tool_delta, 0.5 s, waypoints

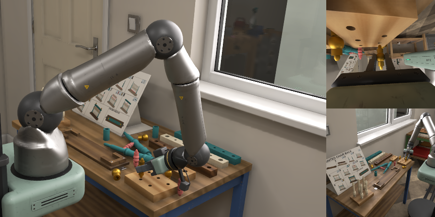R -27 584 1163, -71 50 49, -57 0 -82, 23. Base. Camera 657, 2 31 95, 100 -7 0

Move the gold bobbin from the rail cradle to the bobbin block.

R509499506500501500477 B500500500
